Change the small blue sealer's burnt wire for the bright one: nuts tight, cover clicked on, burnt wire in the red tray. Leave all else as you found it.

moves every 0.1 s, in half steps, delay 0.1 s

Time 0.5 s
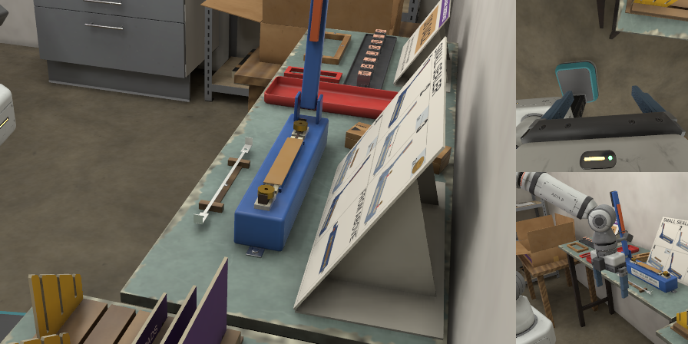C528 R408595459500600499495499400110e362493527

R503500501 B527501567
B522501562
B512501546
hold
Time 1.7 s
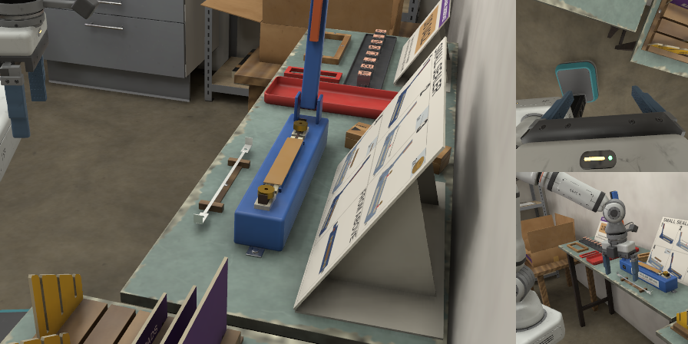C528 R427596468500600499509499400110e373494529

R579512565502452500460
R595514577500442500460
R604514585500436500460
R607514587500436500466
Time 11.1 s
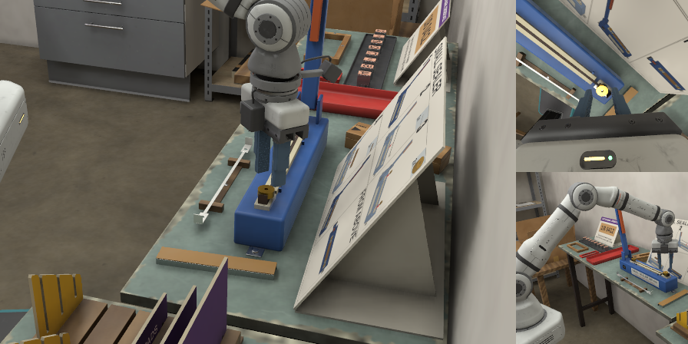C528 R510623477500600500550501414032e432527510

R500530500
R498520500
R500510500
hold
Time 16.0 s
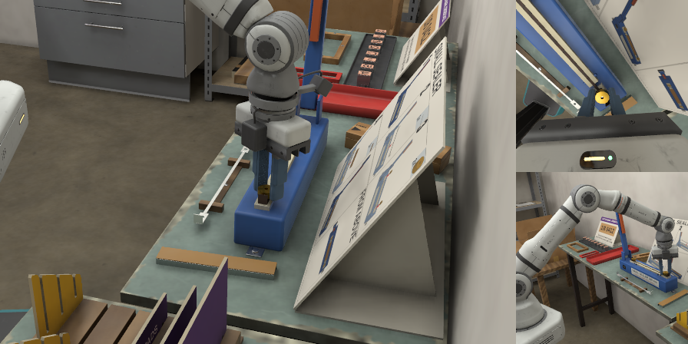C528 R509627477500600500574500433024e433528510

R494498503500368498500
R494498501500370498500
R494498499500370500500
R496498499502378500500
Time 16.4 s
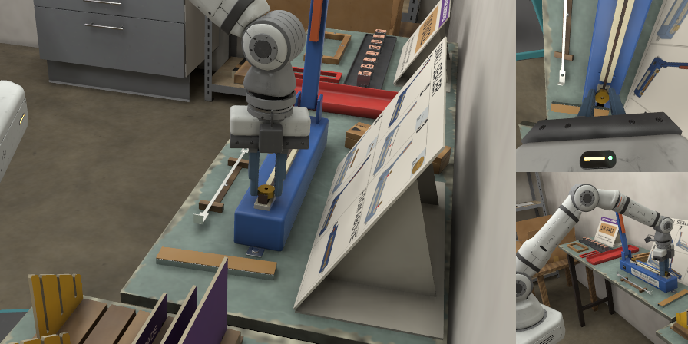C528 R508627477500600500599500516024e432527510

R496498499502418500500
hold
hold
R500500500500500500500
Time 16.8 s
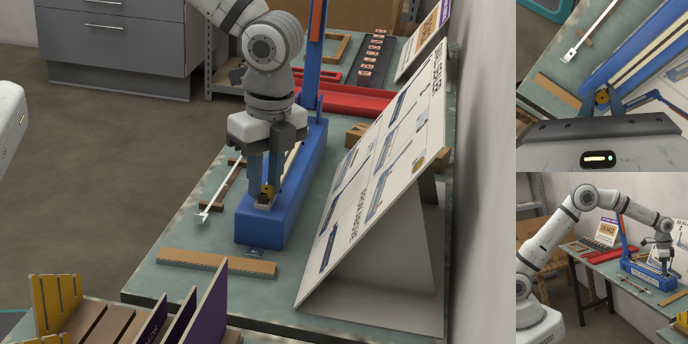C528 R508627477500600500581500559024e432527510

hold
R500500502500526500510
R502500502500574500505
R504500501500612500500
R506500501498628500500
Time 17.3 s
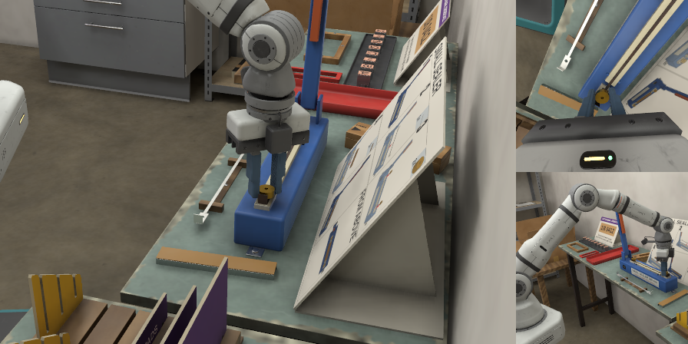C528 R508627477500600500595500531029e432527510

R506498499498630500500
R506498499500632500500
R504500497500632500500
R503500495500630502500
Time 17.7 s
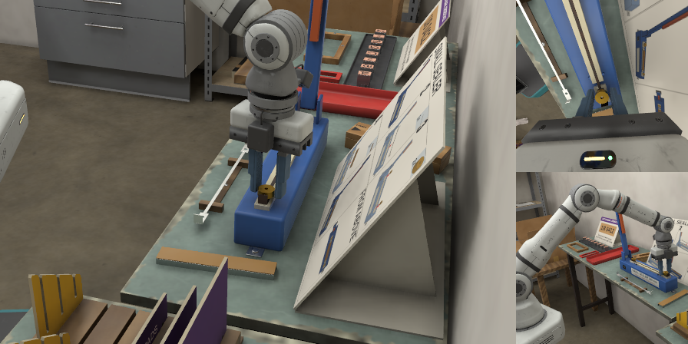C528 R509627477500600500584500445029e432528510

R502500498500576502490
R498500500500482500500
R496500503500404498500
R497498505500374498500
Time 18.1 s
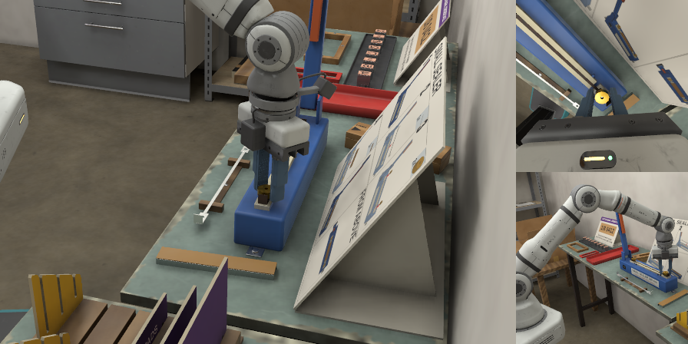C528 R509627477500600500574500433029e433528510

R494498503500370500500
R494500501500370500500
R494500499502370500500
R496500499502370500500
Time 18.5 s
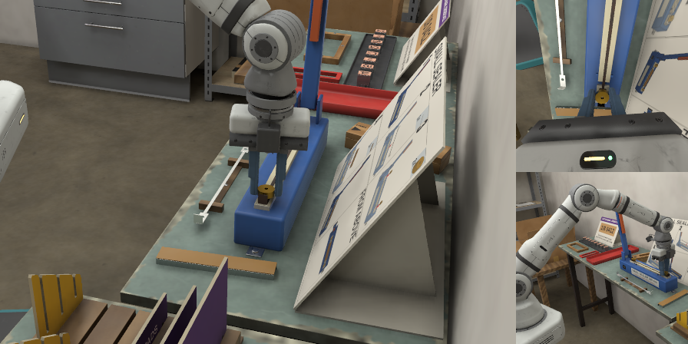C528 R508627478500600500599500516024e432527510

R498500498500422500505
R502500500500518500500
R504500501500596500500
R504500501500626500500
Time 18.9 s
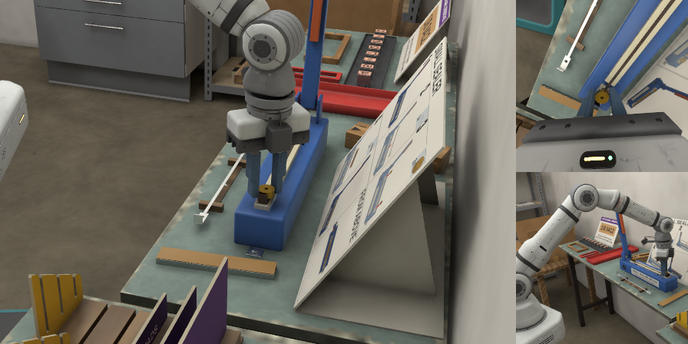C528 R508627477500600500595500531029e432527510

R504498499498630500500
R506498497498630502500
R506500497500630502500
R504502497500630500500
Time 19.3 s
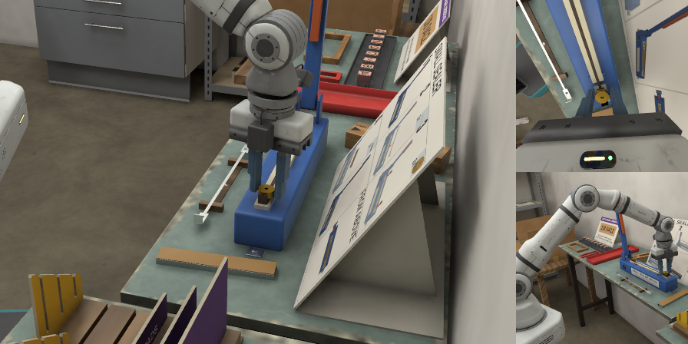C528 R509627477500600500584500446029e432528510

R500500498500578500490
R498498500500482500500
R498498502500404500500
R496498503500374500500
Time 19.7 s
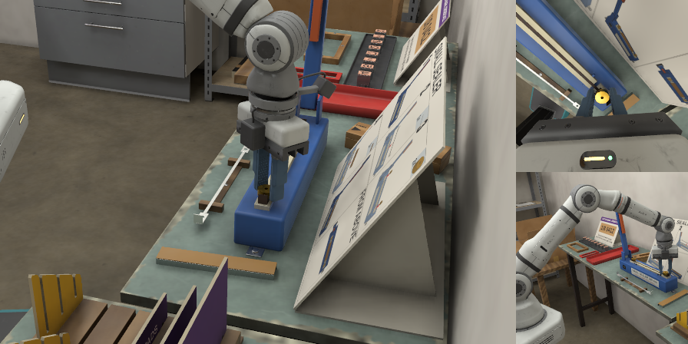C528 R509627477500600500567500425026e433528510

R496498503500370498500
R494498501500370498500
R494498501502370498500
R494500499502370500500
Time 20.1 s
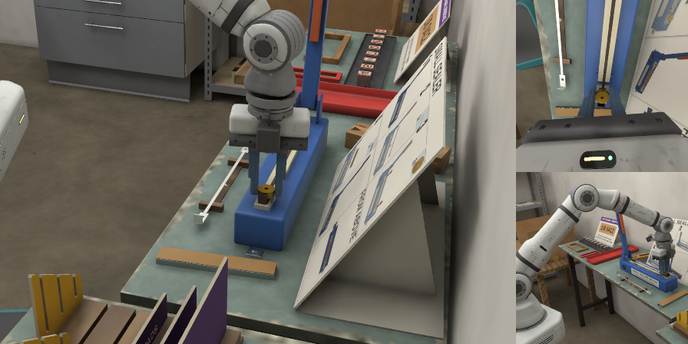C528 R508627477500600500599500516025e432527510

R498500498500422500510
R500500500500516500505
R504500501500596500500
R506500501500628500500
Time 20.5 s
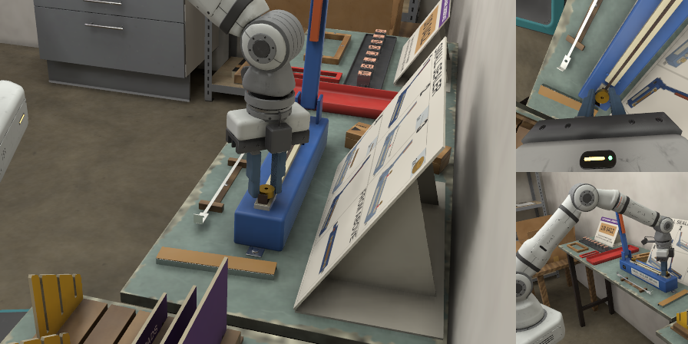C528 R508627477500600500595500532029e432527510

R506498501498630502500
R504498499498630502500
R504500497500630500500
R503500495500630500500
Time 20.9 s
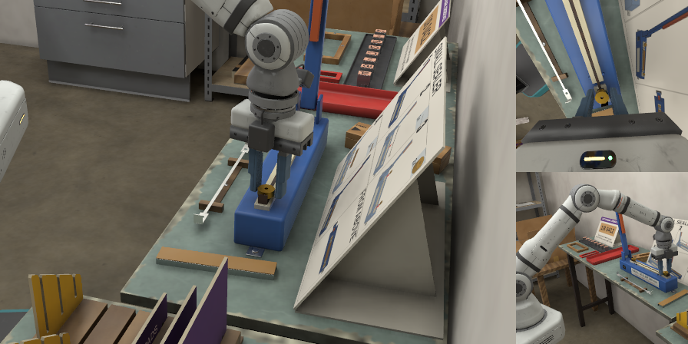C528 R509627477500600500584500446030e433528510

R501500496500578500490
R500500500500482500500
R497500505500404500500
R495498505500374500500
